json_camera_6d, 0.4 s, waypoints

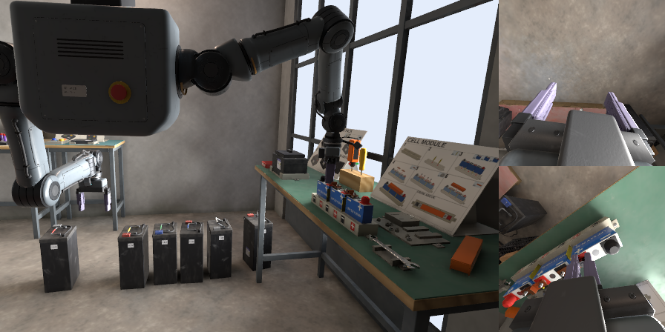R 295 49 1101, -3 98 18, 17 -17 97, 12. L -643 173 1242, -3 98 19, 100 2 7, 94. Base. Camera 1175, 3 -98 -19
{"right": {"position": [0.295, 0.049, 1.101], "rotation": [-0.984, -0.064, 0.164, 0.173, -0.173, 0.970], "gripper": 0.012}, "left": {"position": [-0.643, 0.173, 1.242], "rotation": [-0.063, -0.188, 0.980, 0.997, 0.022, 0.068], "gripper": 0.094}, "base": [0.000, 0.000, 0.000]}

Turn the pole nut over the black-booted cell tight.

{"right": {"position": [0.299, 0.048, 1.107], "rotation": [-0.431, -0.180, 0.884, 0.902, -0.044, 0.430], "gripper": 0.000}, "left": {"position": [-0.643, 0.173, 1.242], "rotation": [-0.062, -0.188, 0.980, 0.997, 0.022, 0.068], "gripper": 0.094}, "base": [0.000, 0.000, 0.000]}
